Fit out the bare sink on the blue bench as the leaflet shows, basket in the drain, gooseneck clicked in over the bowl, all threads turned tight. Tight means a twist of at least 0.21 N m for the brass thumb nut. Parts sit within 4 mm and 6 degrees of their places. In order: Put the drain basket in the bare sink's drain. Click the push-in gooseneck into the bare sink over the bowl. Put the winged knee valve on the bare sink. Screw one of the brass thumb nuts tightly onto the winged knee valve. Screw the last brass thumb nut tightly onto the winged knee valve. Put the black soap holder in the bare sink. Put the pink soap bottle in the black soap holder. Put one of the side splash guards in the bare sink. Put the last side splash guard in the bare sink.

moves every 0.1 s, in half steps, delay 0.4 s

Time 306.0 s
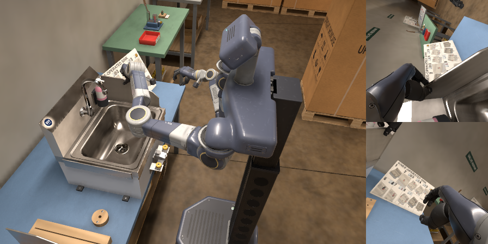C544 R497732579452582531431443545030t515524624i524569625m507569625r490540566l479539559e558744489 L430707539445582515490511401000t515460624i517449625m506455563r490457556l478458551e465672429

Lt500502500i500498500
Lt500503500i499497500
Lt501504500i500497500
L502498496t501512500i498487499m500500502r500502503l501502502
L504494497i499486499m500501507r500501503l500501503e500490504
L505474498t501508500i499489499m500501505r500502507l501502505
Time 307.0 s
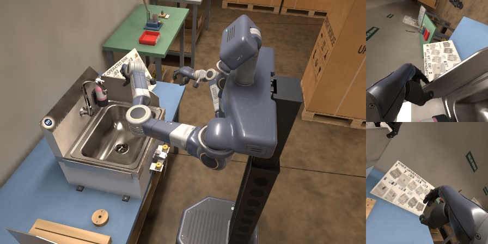C544 R497732579452582531431443545030t515524624i524569625m507569625r490540566l479539559e558744490 L430707539445583514490510401012t515473624i515434625m507456567r490458559l478459553e465672429

L502488496m500499502r500500502
Li500501500r500500502l500500502
Lr500501501
Lm500499501r500501501l501500501
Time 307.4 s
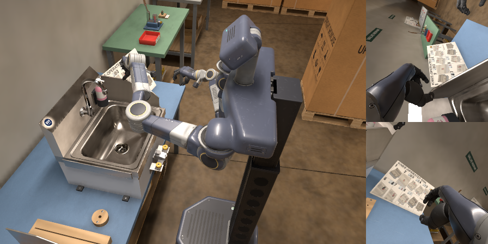C544 R497732579452582531431443545030t515524624i524569625m507569625r490540566l479539559e558744490 L431695538445582514490511401015t515474624i515432625m507458572r490459564l478460557e465667429

hold
hold
L502500496
hold
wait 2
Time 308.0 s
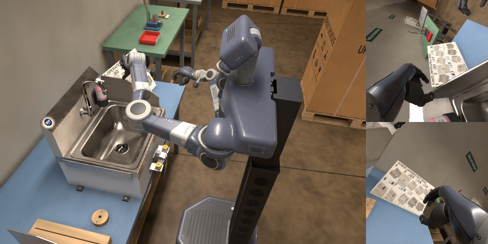C544 R497732579452582531431443545030t515524624i524569625m507569625r490540566l479539559e558744490 L431695538445583514490511401015t515474624i515432626m507456574r490460566l479460559e465666429

L503492479t500502500i500499500
L507486459
L509488435497502501500t500501500e474490439
L513500418497504501500e471494423
L515516409498504499500e473508414
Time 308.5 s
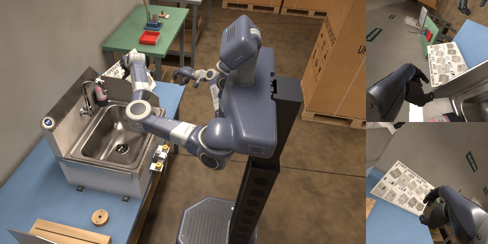C544 R497732579452582531431443545030t515524624i524569625m507569625r490540566l479539559e558744490 L431695538445583514490511401015t515474624i515432626m507456574r490460566l479460559e465666429

L516532408496504498500e479518414
L512544410496502500500e486526415
L507548412497502501500e494528412
L501550411497502501500l500501501e498526412
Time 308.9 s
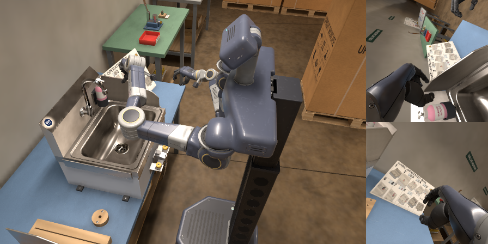C544 R497732579452582531431443545030t515524624i524569625m507569625r490540566l479539559e558744489 L432694526445582514489509401017t515476624i515431626m507456574r490460566l479460559e460665416

L495548411497504501500
L486544411496504498500
L476538413496502498500
L461530415497502501500e519516429
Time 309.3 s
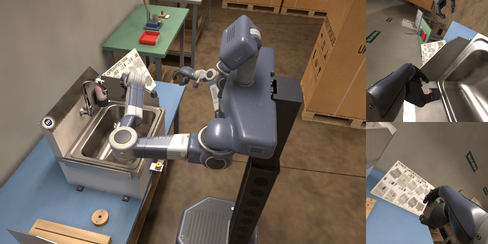C544 R497732579452582531431443545030t515524624i524569625m507569625r490540566l479539559e557744490 L434703506445582514487508401017t515476624i515431626m507456574r490460566l479460559e456670396

L453520419497502501500e521508434
L449508431497502501500e518504449
L449496444498502499500
L459490460498502499500
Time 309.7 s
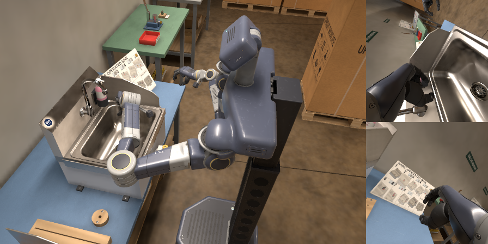C544 R497732578452582531431443545030t515524624i524569625m507569625r490540566l479539559e557745490 L431713486445582514484506401017t515475624i515431626m507456574r490460566l479461560e458677377

L473494473
L486496487
hold
hold
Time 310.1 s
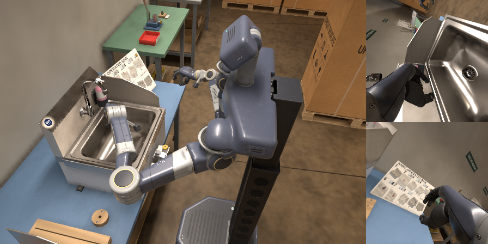C544 R497732578452582531431443545030t515524624i524569625m507569625r490540566l479539559e558744490 L419715471445582514483504402017t515475624i515431626m507456574r490460566l479461560e462678365

hold
hold
hold
L502500501
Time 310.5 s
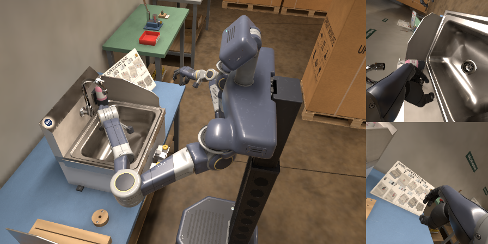C544 R497732578452582531431443545030t515524624i524569625m507569625r490540566l479539559e557744490 L415714467445582513482504402017t515475624i515431626m507456574r490460566l479461560e463679363

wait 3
B503503500
B511512501
B522524501
B529532501
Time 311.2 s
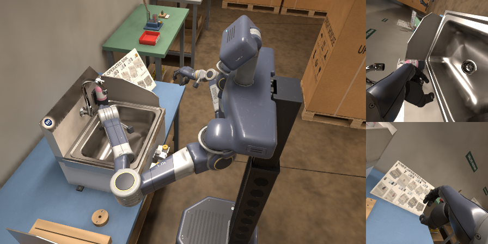C544 R497732578452582531431443545030t515524624i524569625m507569625r490540566l479539559e558744490 L415714468445582513482504402017t515475624i515431626m507456574r490460566l479461560e463679363

B530533501
B525527501
B515516501
hold
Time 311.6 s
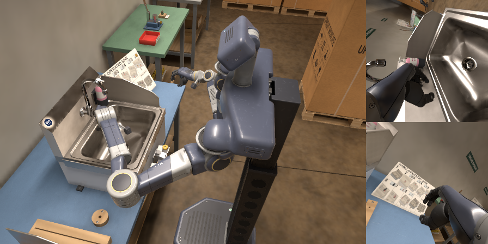C544 R492732575451582531431443545030t515524624i524569625m507569625r490540566l479539559e551744486 L411713465444582513482503402017t515475624i515431626m507456574r490460566l479461560e457679359

hold
hold
hold
hold
